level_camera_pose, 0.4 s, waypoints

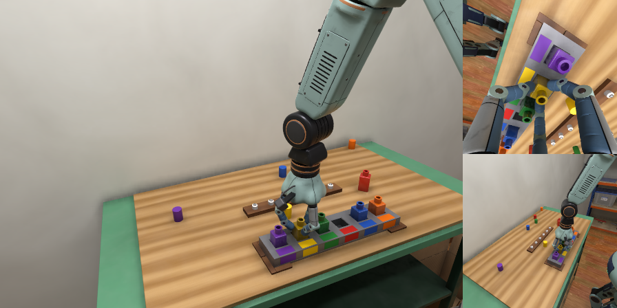R 137 452 558, -1 100 5, -31 -5 95, 26, tips 0 -17 145, 19 11 145, -21 12 146. Base. Camera 1376, -3 42 91, 100 6 0
R534613390499600505469495595026t500500500i500500500m500500500 B500500500

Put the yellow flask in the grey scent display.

R534615390499600505469495595012t500508497i479494490m522493489
